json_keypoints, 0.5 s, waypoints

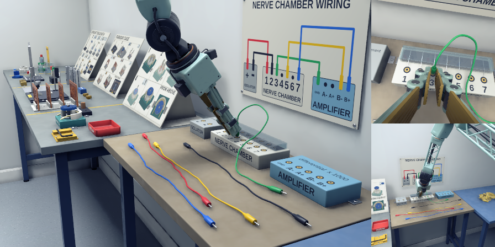R 951 306 76, 59 2 -81, 3 -100 0, 10. Camera 365 -687 405, 40 88 -27, 91 -41 -1
{"arm": {"points": [880.5, 303.6, 172.8, 950.9, 321.0, 76.0, 951.8, 290.8, 76.0]}}

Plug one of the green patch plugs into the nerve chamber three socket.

{"arm": {"points": [880.9, 302.8, 157.1, 951.1, 315.8, 60.1, 951.7, 295.9, 59.9]}}
